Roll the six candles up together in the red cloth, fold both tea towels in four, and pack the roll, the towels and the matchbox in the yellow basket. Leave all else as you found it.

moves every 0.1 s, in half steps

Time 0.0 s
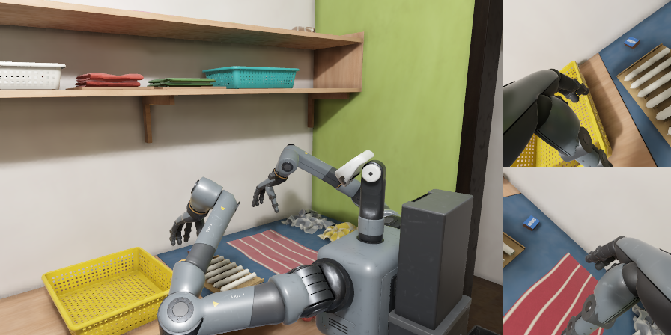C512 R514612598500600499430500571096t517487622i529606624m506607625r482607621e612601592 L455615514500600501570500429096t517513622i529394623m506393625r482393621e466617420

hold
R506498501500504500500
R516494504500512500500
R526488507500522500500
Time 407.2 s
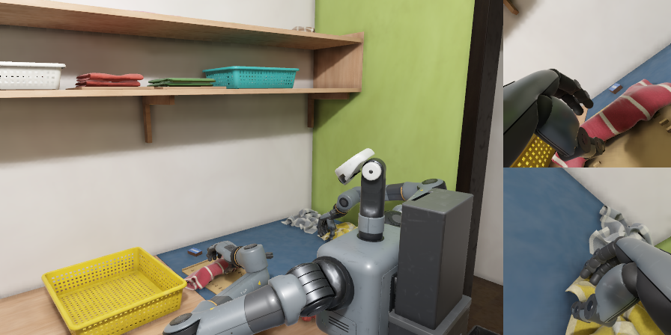C512 R584662641500600500444500583036t517520624i526573625m506573625r485573621e664591568 L473647546462582543554558439047t517485624i526422625m506422624r485422621e467634427

R497500501
Rt500505500i500495500m500495500r500495500
R499500502t500504500i500495500m500495500r500495500
R499500502t500504500i500495500m500495500r500495500
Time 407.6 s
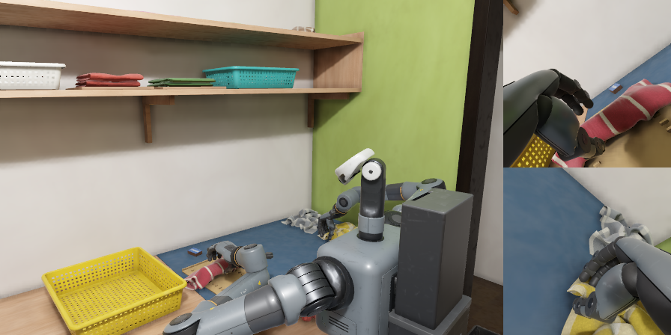C512 R583662642500600500444500583024t517526624i525567625m506567625r486567621e664591568 L473647546462582543554557439047t517485624i526422625m506422624r485422621e467634427

Rt500504500i500495500m500495500r500495500
R497500501t500504500i500495500m500495500r500495500
Rt500505500i500495500m500495500r500495500
R499500502t500505500i500495500m500495500r500494500
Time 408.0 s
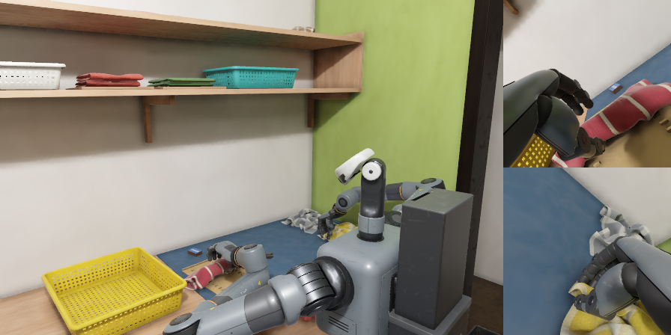C512 R583662642500600500444500583011t517532624i525560625m506560625r486560621e664591568 L473647546462582543554557439047t517485624i526422625m506422624r485422621e467634427

R499500502t500505500i500495500m500495500r501494500
Rt500505500i500495500m500494500r501494500
Rt500505500i499495500m500494500r501494500
Rt500506500i499494500m500494500r501494500
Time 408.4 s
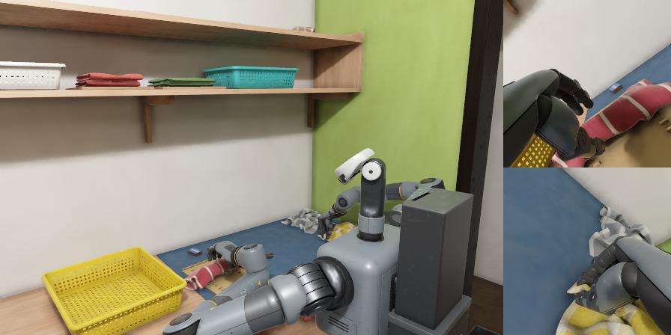C512 R583662642500600500444500583003t517536624i524555625m506555626r487553621e663591569 L473647546462582543554557439047t517485624i526422625m506422624r485422621e467634427

Rt500507499i499494499m500493499r500494499
Rt500508499i499494498m500493498
Rt501508498m500495498
Rt502514496i499492498m500494497
Rt502520493i499489496m500492496
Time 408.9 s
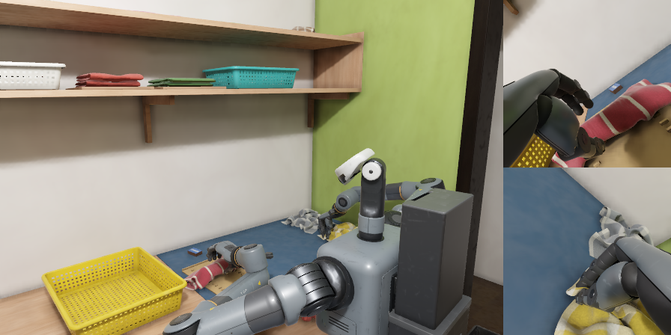C512 R583661642500600500444500583000t516537625i524552625m506553626r487547621e663591569 L473647546462582543554558439047t517485624i526422625m506422624r485422621e467634427

Rt502521493i499488496
hold
Rm500492496
Rt503522492i499489495m500492496
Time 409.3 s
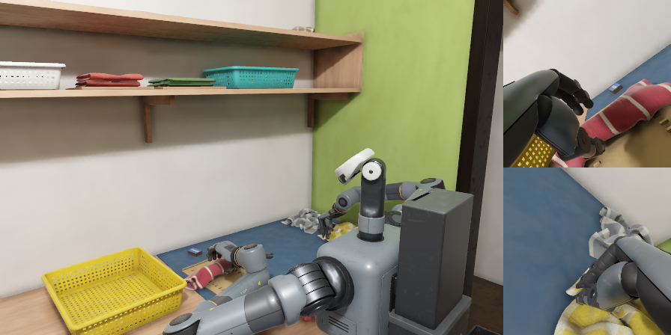C512 R583661642500600500444500583000t516537625i524550625m506552626r487547621e663591568 L473647546462582543554558439047t517485624i526422625m506422624r485422621e467634427

hold
R498496492
R494492483
R487490474500498500500
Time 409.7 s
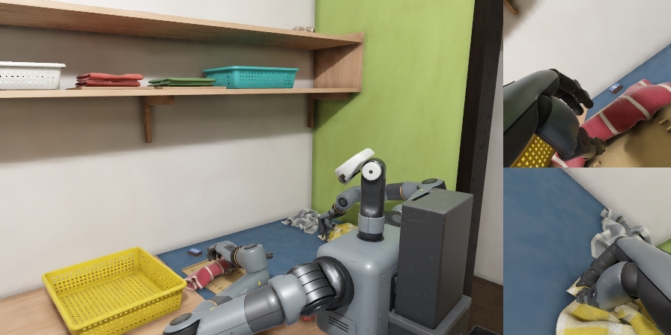C512 R582660640500600500444500583000t516538624i524552625m506552626r487547621e664591568 L473647546462582543554557439047t517485624i526422625m506422624r485422621e467634427

R479488468i499487495
R474490465500498500500
R472492464500498500500
R471496466500498500500
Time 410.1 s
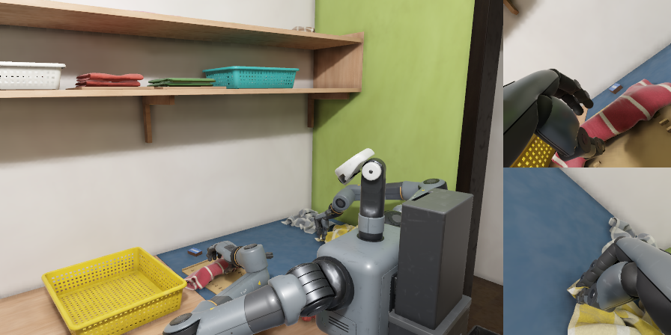C512 R577659633500600500442500582000t516538624i524551625m506552626r487547621e665591567 L473647546462582543554557439047t517485624i526422625m506422624r485422621e467634427

R470498467500496500500
R470498467
R470500467500496500500
R468498467
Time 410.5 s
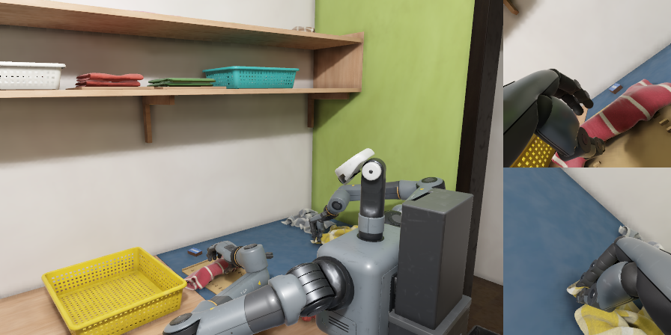C512 R570658625500600500440500580000t516538624i524551625m506552626r487547621e663590568 L473647546462582543554558439047t517485624i526422625m506422624r485422621e467634427

R470498467500498500500
R468500467500498500500
R468500467500496500500
R470498467
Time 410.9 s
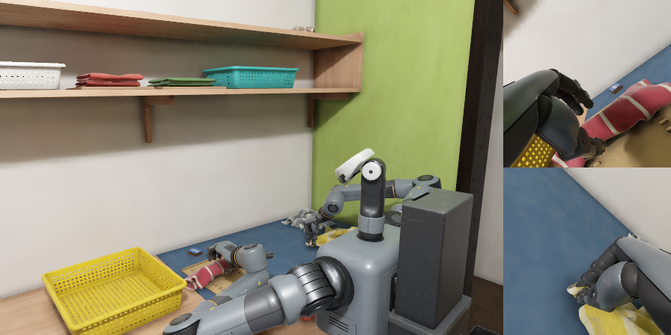C512 R563658619500600501439500579000t516538624i524551625m506552626r487547621e660588571 L473647546462582543554557439047t517485624i526422625m506422624r485422621e467634427

R471498466498496499500
R470498467
R470500467500498500500
R475500475500498500500
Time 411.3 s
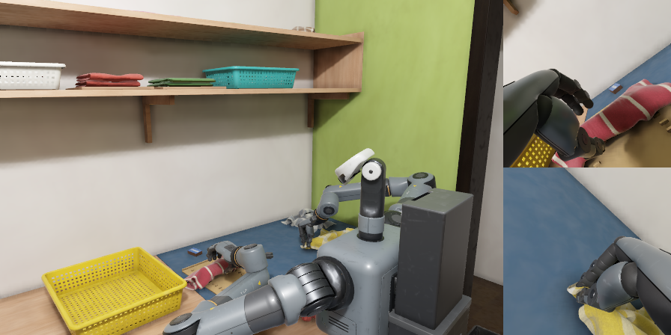C512 R556658611500600500437500578000t516538624i524551625m506552626r487547621e657587573 L473647546462582543554557439047t517485624i526422625m506422624r485422621e467634427

R483500481
R491500491
R497500496
hold
hold
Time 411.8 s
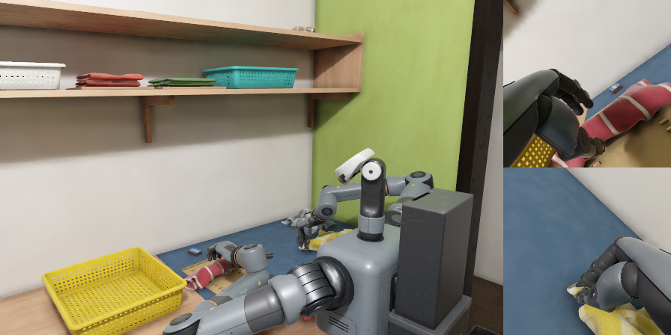C512 R555658609500600500437500577000t516538624i524551625m506552626r487547621e655586574 L473647546462582543554558439047t517485624i526422625m506422624r485422621e467634427

R496498495 L498496499496506498500
R489498492502498501500 L497490501495512497500
R483500486 L496484500493520496500
R481500480500498500500 L496480500489524496500
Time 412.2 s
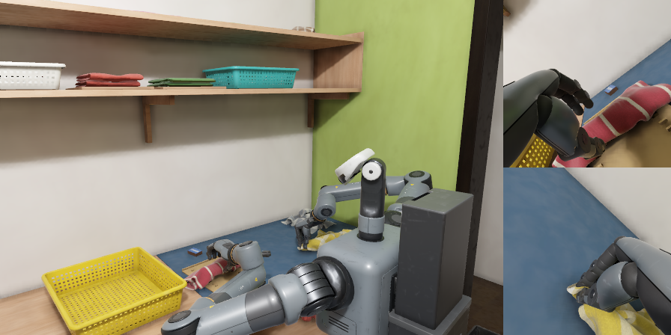C512 R553658607500600501436500577000t516538624i524551625m506552626r487547621e653585575 L472645546467584543549554432047t517485624i526422625m506422624r485422621e467629424

R479500479 L497478501487526495500
R478502479500498500500 L497478501487528495500
R478502479 L495478502489528494500
R479500479500498500500 L495478502489528494500
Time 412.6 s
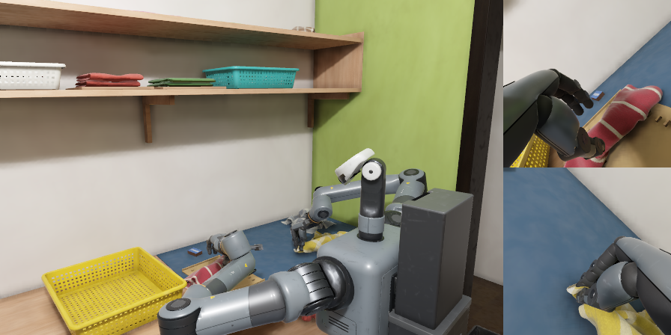C512 R548658603500600500435500576000t516538624i524551625m506552626r487547621e649584578 L472641546478589541537546420047t517485624i526422625m506422624r485422621e466619419

R479500479e477486508 L497480501487528495500
R478500481 L496478503487528495500
R477498480499498502500 L495478502488526493500
R477500480 L495480502489526494500
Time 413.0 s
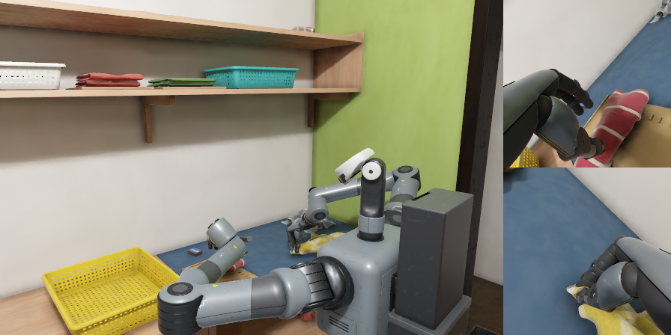C512 R543658598500600500434500575000t516538624i524551625m506552626r487547621e644581580 L472636547491593535519536409047t517485624i526422625m506422624r485422621e467608418

R478500479500498500500 L496482503489528496500
R478500479 L499484506489528499500
R479500479500498500500 L502486508491528500500
R478500481500498500500 L504490509490530501500
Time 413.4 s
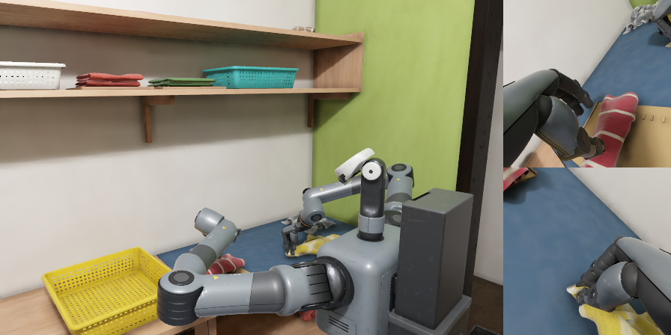C512 R538659594500600500433500574000t516538624i524551625m506552626r487547621e639580581 L472632548499596529499529404047t517485624i526422625m506422624r485422621e466604421

R478500479500498500500 L504490509490530501500
R478502479500498500500 L503490511492530502500
R479502479 L503490511492528502500
R478500481500498500500 L504490509491528504500
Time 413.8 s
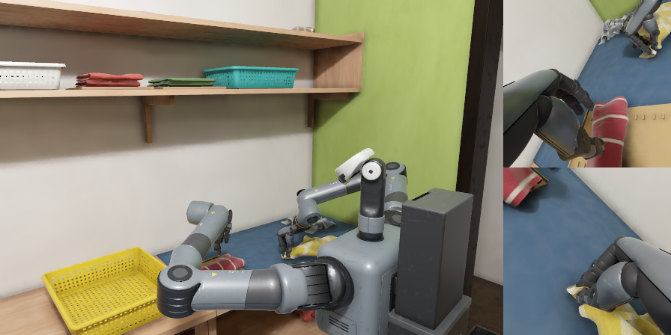C512 R534659590500600500432500573000t516538624i524551625m506552626r487547621e633578583 L473630550503597523479523405047t517485624i526422625m506422624r485422621e464604428

R478500481e471488502 L504490509491530504500
R479500479500498500500 L503488511492530502500e493502546
R478500479 L503490511492528502500e495496547
R478500479500498500500 L503490511492528502500
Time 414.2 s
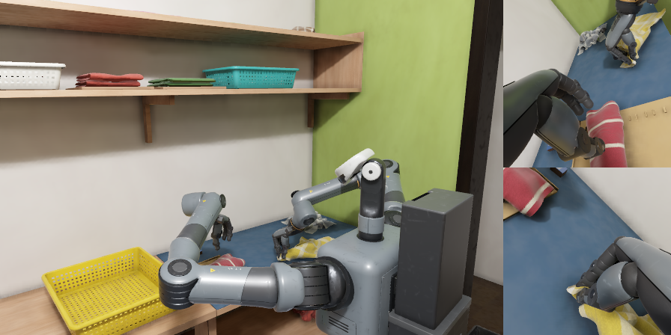C512 R529659585500600500431500572000t516538624i524551625m506552626r487547621e627576584 L474628552505599515456516412047t517485624i526422625m506422624r485422621e462605438

R478500481499498502500 L505490512492530502500
R478500481499498502500 L506488510492528502500
R484500484500498500500 L503492506492522502500
R489500487 L502494505495516502500
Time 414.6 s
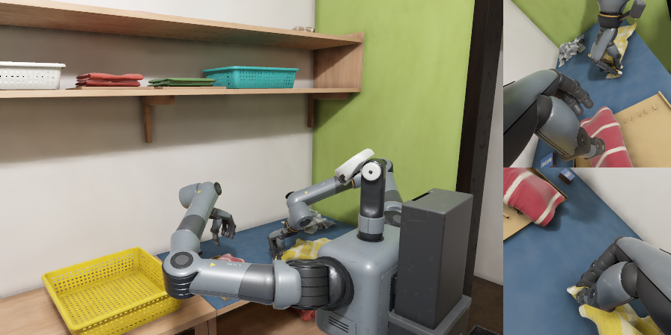C512 R524659581500600500430500572000t516538624i524551625m506552626r487547621e621576584 L475626554506600508438510422047t517485624i526422625m506422624r485422621e462605448

hold
L502498501500502500500
hold
hold
R499490502503500504500
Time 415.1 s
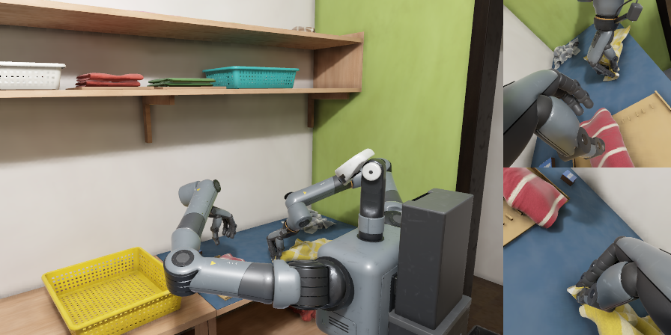C512 R523659580500600500430500571000t516538624i524551625m506552626r487547621e620575584 L475626554506600507435509424047t517485624i526422625m506422624r485422621e462605450

R500480504504500505500
R503468506506500506500
R505460507510500508500
R504456509510500510500
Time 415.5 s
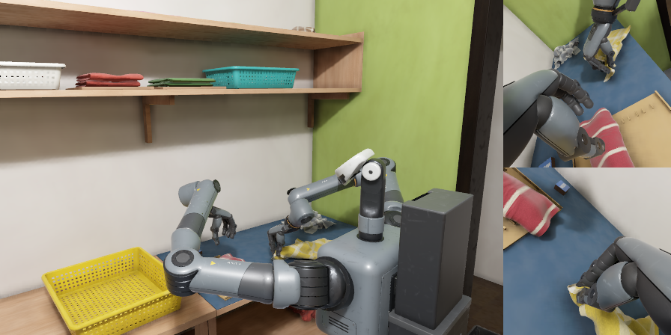C512 R524653582495600505430493571000t516538624i524551625m506552626r487547621e624574583 L475626554506600507435509424047t517485624i526422625m506422624r485422621e462605450

R504456509509500509500
R503456511510500508500
R503456511510500508500e525490488
R504456509509500509500
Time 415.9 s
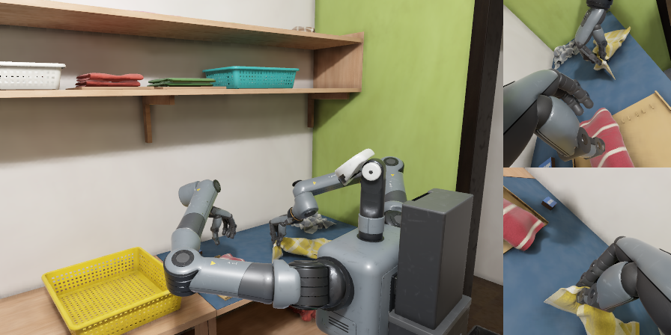C512 R524643584489599512431483570000t516538624i524551625m506552626r487547621e630573581 L475626554506600507435509424047t517485624i526422625m506422624r485422621e462605450

R504456509509500509500
R506458510509500509500
R504458509510500510500
R504458509511500508500
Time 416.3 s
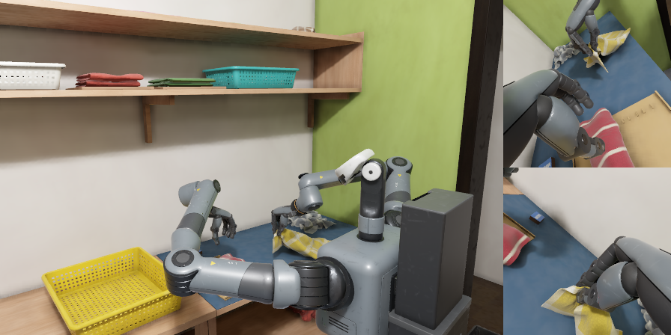C512 R525633586481596519432473569000t516538624i524551625m506552626r487547621e636573579 L475626554506600507435509424047t517485624i526422625m506422624r485422621e462605450

R504458509510500508500
R502464508508500507500
R502476505504500505500
R501488503
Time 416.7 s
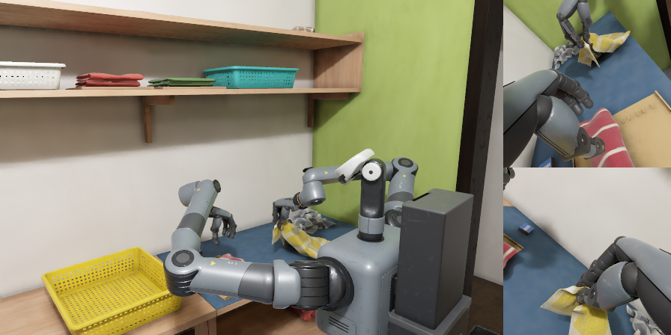C512 R525626588477594524434466567000t516538624i524551625m506552626r487547621e640574578 L475626554506600507435509424047t517485624i526422625m506422624r485422621e462605450

hold
R500500500
hold
hold
hold
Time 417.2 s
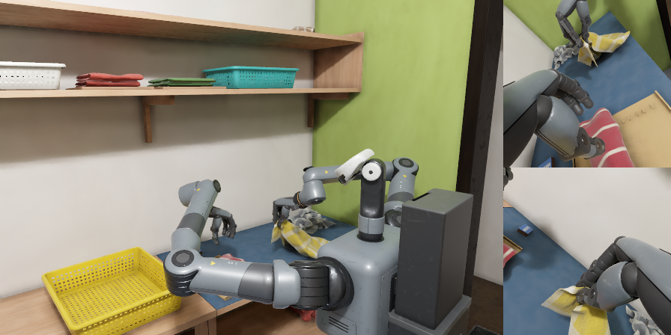C512 R525626589476594524434466567000t516538624i524551625m506552626r487547621e640574578 L475626554506600507435509424047t517485624i526422625m506422624r485422621e462605450

hold
hold
L502500501497494496500t500498500i500501500m500501500r500502500
L504500505496488491500t500495500i500505500m500505500r500505500
L506498506496484486500t500495500r501506500
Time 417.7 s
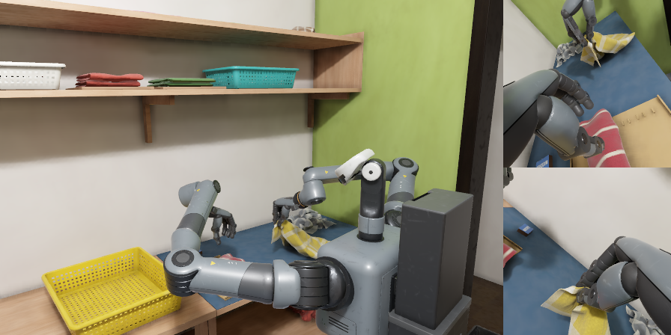C512 R525626589476594524434466567000t516538624i524551625m506552626r487547621e640574578 L476626555510599505440510420041t517482624i526425625m506425624r485425621e462605450

L511498506494480481500t500495500i500505500m500505500r500506500
L512498507494476478500t500495499i500504500m500504500
L512500507493476480500i500502500m500501500
L511500506493476480500t500498500i500502500m500502500
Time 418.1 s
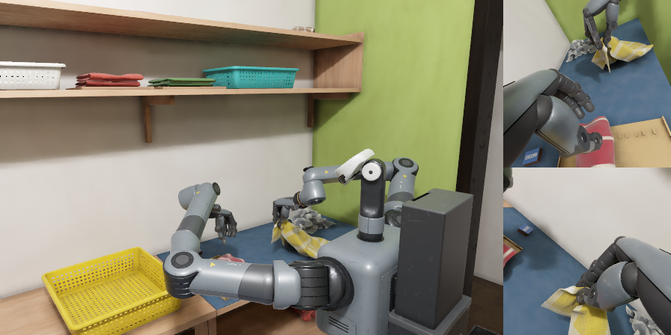C512 R525626589476594524434466567000t516538624i524551625m506552626r487547621e640574578 L479625556525597503457514411031t517477623i526429625m506429624r485430621e462606449

L511500506495476479500t500498500i500502500m500501500
L512500507495476479500t500493498i500505499m500503499e500496484
L512500507493476480500t499500500i500499500m500501500
L512498507493476480500t500502500i500498500
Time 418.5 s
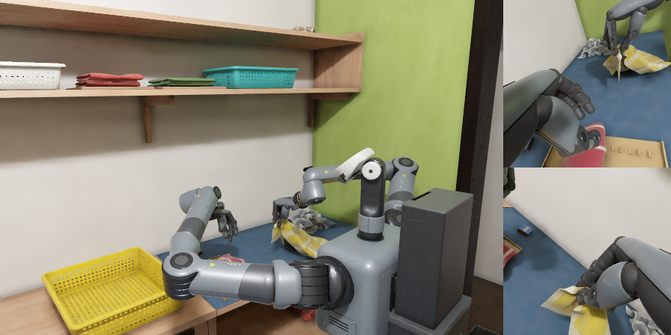C512 R525625588476594524434466567000t516538624i524551625m506552626r487547621e640573578 L482625558539592504476514404026t517474623i526431624m506431624r485430621e462605446

L512500507494478478500m500499501
L511500506494478478500
L511500504494476481500
L513500505494476481500
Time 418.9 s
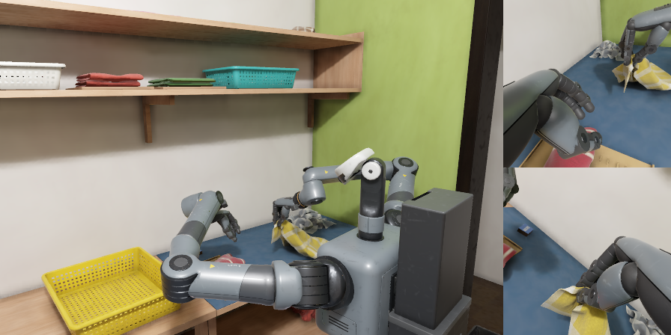C512 R525626589476594524434466567000t516538624i524551625m506552626r487547621e640573578 L485625559552585508496512401030t517476623i526430624m506430625r485430621e462606444

L513500505493476480500
L511502506494476478500
L511502506495476479500
R500500500502500501500 L513502505497476480500
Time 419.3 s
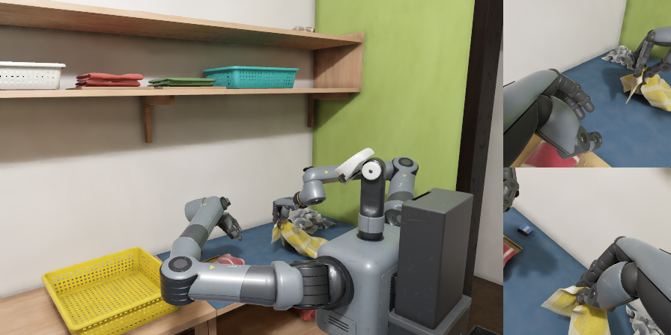C512 R525626589476594524434466567000t516538624i524551625m506552626r487547621e640573578 L487625560562577514513507401030t517476623i526430624m506430625r485430621e462605441

L519504503500476479500
L520508504504476480500e503494474
L519510506509478480500e504492472
L519512506512478479500e504498472
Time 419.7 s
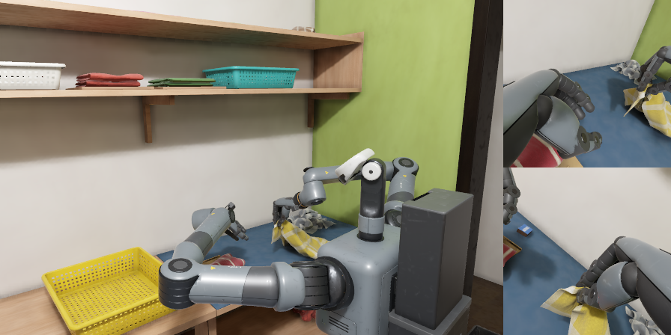C512 R525626589476594525434465567000t516538624i524551625m506552626r487547621e640574578 L492626562570566527531506405030t517476623i526430624m506430625r485430621e463604435

L520512504512476479500
L520512504511476481500
L522512505511478481500
L525510505511480481500
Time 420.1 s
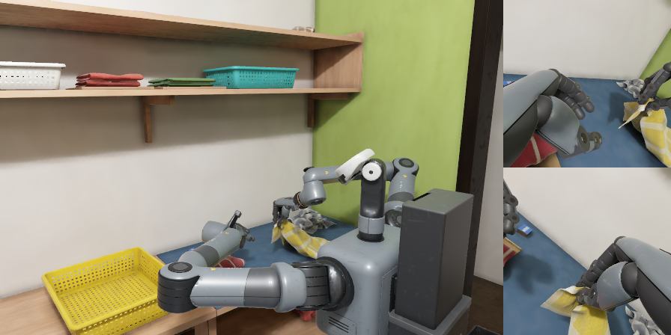C512 R525626589476594525434465567000t516538624i524551625m506552626r487547621e640574578 L497628564572551547550508414030t517476623i526430624m506430625r485430621e463604431

Re502500501 L527510506511482481500e499586493
L527510506511480481500
L521510507513478480500
L521508507513476480500
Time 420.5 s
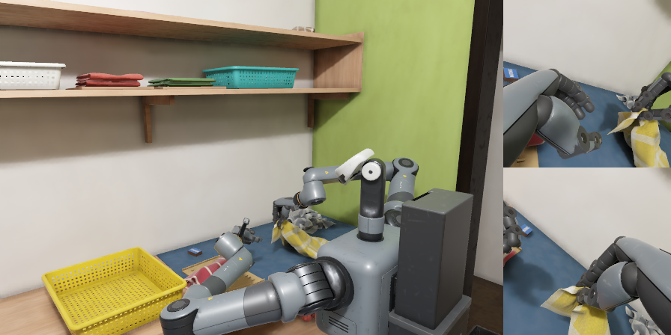C512 R525626589476594525434465567000t516538624i524551625m506552626r487547621e640574578 L502631566570537561563506423030t517476623i526430624m506430625r485430621e465627430

L519510506512476479500
L520512509512476479500
L525514513513476480500
L530518521510480485500
